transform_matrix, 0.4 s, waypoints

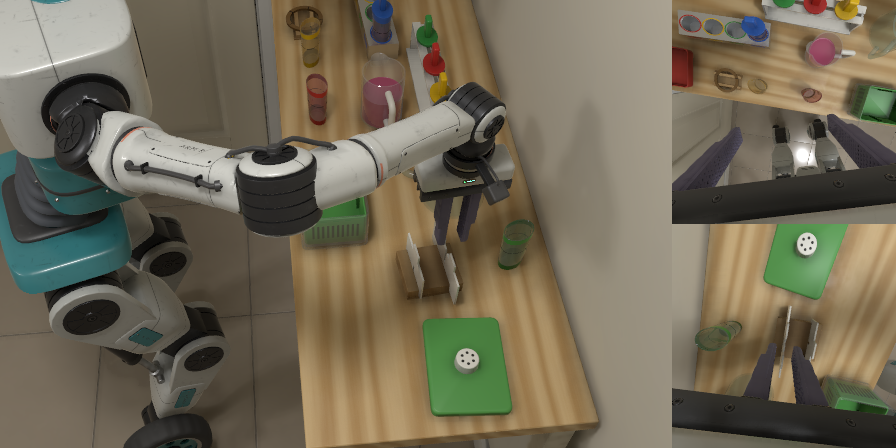R 498 -420 110, 0 0 -100, -98 22 0, 24. L 436 62 290, 0 0 -100, 0 -100 0, 128. Base. Camera 43 -1018 1118, 24 54 -80, 92 -40 0
right matrix: -0.216 -0.976 -0.002 0.498 -0.976 0.216 -0.002 -0.420 0.002 0.002 -1.000 0.110; gripper: 0.024
left matrix: 1.000 0.000 0.000 0.436 0.000 -1.000 0.000 0.062 0.000 0.000 -1.000 0.290; gripper: 0.128
base: 0.000 0.000 0.000

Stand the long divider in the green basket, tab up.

right matrix: -0.217 -0.976 -0.002 0.497 -0.976 0.217 -0.002 -0.419 0.002 0.001 -1.000 0.056
left matrix: 1.000 0.000 0.000 0.436 0.000 -1.000 0.000 0.062 0.000 0.000 -1.000 0.289
